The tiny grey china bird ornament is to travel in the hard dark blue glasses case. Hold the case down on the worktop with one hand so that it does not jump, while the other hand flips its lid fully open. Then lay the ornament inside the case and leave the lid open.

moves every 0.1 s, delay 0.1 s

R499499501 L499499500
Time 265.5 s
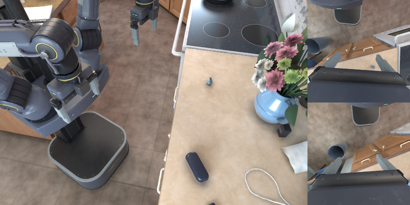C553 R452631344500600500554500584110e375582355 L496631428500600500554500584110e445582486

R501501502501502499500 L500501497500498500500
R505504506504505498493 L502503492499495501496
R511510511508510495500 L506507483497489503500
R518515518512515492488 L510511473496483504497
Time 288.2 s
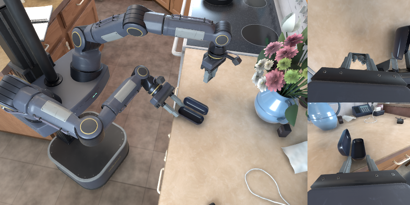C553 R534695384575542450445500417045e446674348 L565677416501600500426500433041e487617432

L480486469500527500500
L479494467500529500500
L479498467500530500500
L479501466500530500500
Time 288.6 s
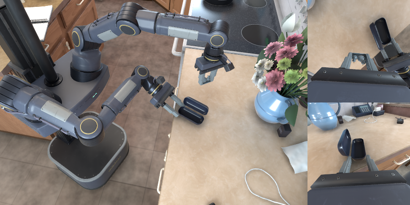C553 R534695384575542450445500417045e446674348 L557671403501600500406500465041e482613428

L479501466500530500500
L479501467500530500500
L479501467500530500500
L481503469500528500500
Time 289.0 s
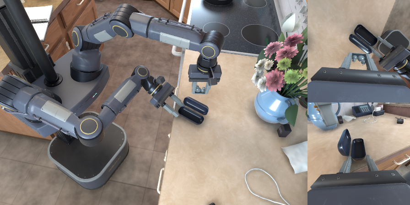C553 R534695384575542450445500417045e446674348 L549671389500600500400500508041e478612424

L484507474500526500500
L489516483500520500500
L493525491500515500500
L497531497500511500500e500509492
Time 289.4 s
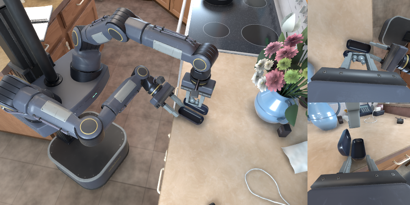C553 R534695384575542450445500417045e446674348 L543675378500600500410500543041e476614419

L499532501500508500500
L500526502500505500500
L499516502500503500500
L499507501
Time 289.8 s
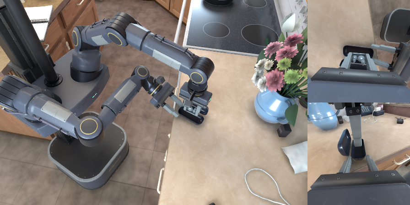C553 R534695384575542450445500417045e446675348 L543687378500600500416500554041e476616417

L499501500500501500500
L499499500
hold
hold
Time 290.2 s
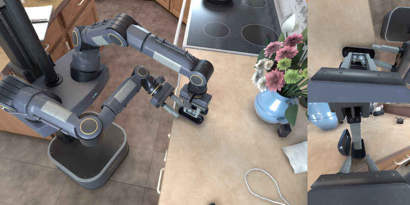C553 R534695384575542450445500417045e446675348 L543689378500600500417500556041e476617417

hold
hold
hold
L499499501
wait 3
L499503500
L499508500
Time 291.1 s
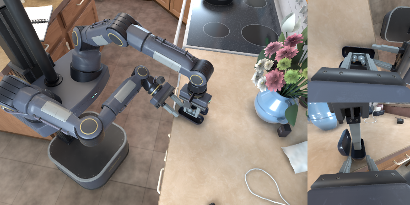C553 R534695384575542450445500417045e446675348 L543689378500600500417500556041e476617417

L499514500
L499515499
L499512500
L499507500
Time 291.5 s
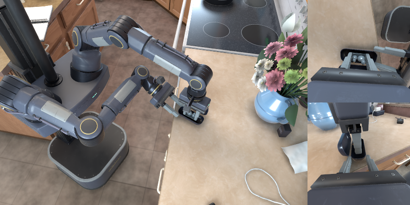C553 R534695384575542450445500417045e446675348 L543695378500600500417500556041e477618416

hold
hold
L499499500
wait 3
L498499501500500500515
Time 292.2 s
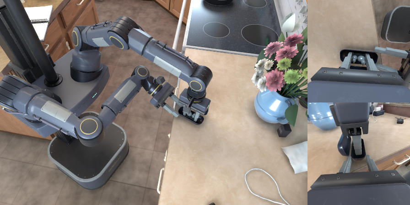C553 R534695384575542450445500417045e446675348 L543696378500600500417500556041e477619416

hold
hold
L499499500
hold
hold
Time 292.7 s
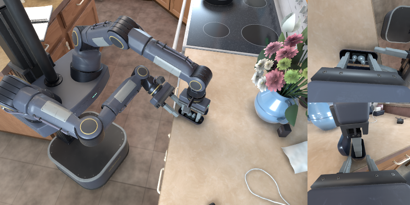C553 R534695384575542450445500417045e446675348 L543696378500600500417500556056e477619416

hold
L499496500
L499490500500500499500
L499481501
L498473501
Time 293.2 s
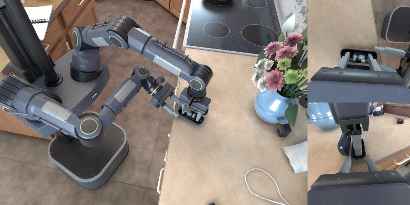C553 R534695384575543450445500417045e446675348 L543693378500600500417500556056e477618416

L499465500
R499499499 L499461502
R500499495500501499500 L500461508
R501499489500502499500 L502466516
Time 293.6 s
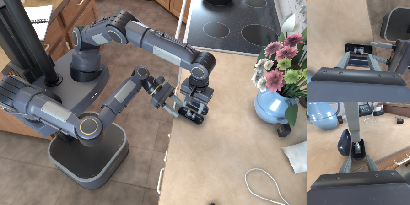C553 R534695384575542450445500417045e446675348 L543679378500600500417500556056e476615419

R502499482500504500500 L505473527
R503498475500506500500 L506480534
R504498466500508500500 L506485538
R505499460500509499500 L506488534
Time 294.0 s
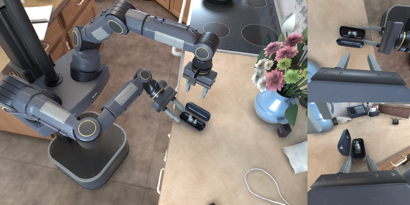C553 R535695375572543445439500421045e445674346 L546669390500600500417500556056e475609425

R505499458500509500500 L504492524
R506499457500510500500 L502495515
R506498456500510500500
R506499456499510499500
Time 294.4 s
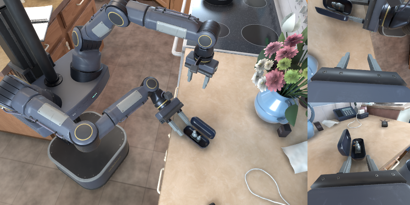C553 R538695358564543436429500430045e444673342 L548666399500600500417500556056e475605430

R505499456499510499500
R505499458500509500500
R505498459500509500500
R504498462500509499500
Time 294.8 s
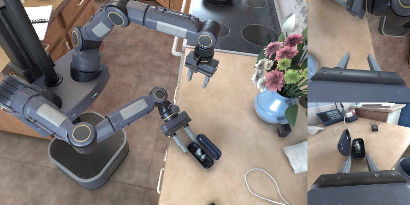C553 R541695340554543428420500440045e443672341 L548666399500600500417500556056e475605430

R503498469499507499500
R502498476499505500500
R501499484500504500500
R501499490
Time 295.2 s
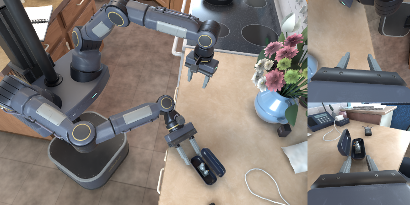C553 R542695328547542423415499448045e443671341 L548666399500600500417500556056e475605430

R500499496
hold
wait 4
R499498502
hold
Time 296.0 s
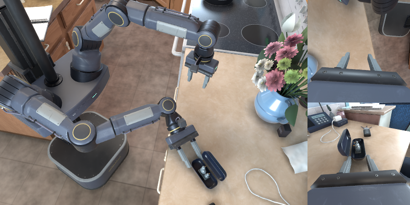C553 R543695326546543422414500449045e443671341 L548666399500600500417500556056e475605430

hold
hold
R498499500499500500512
hold
R499499500
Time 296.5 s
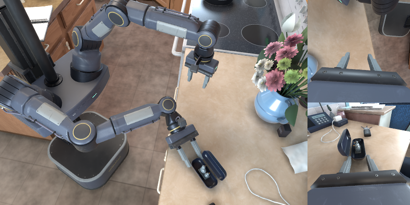C553 R543695326546543422414500449045e443671341 L548666399500600500417500556056e475605430

R499499500500500499500
hold
hold
R498499501
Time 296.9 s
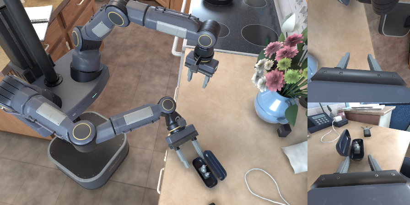C553 R543695326546542422414500449057e443671341 L548666399500600500417500556056e475605430

R497498504
R494497508e499504500
R491494514
R487491520500500500506
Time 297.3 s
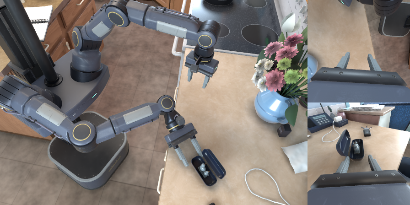C553 R541695328546542422414500449057e443671341 L548666399500600500417500556056e475605430

R484484525
R482479528500500500511
R482477528
R484479526
